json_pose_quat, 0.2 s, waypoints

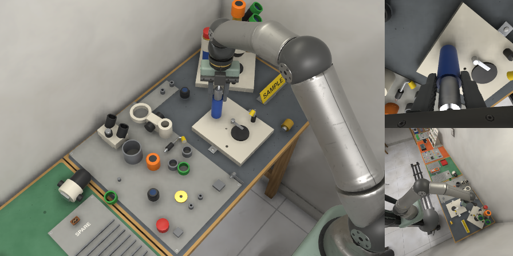R 587 -136 115, -13 16 -98, -77 -64 0, 32. Base. Camera 113 512 1118, 37 -42 -83, -74 -67 1
{"arm": {"position": [0.587, -0.136, 0.115], "rotation": [0.045, -0.901, 0.421, 0.091], "gripper": 0.032}, "base": [0.000, 0.000, 0.000]}

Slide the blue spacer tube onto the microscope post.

{"arm": {"position": [0.587, -0.136, 0.113], "gripper": 0.000}}
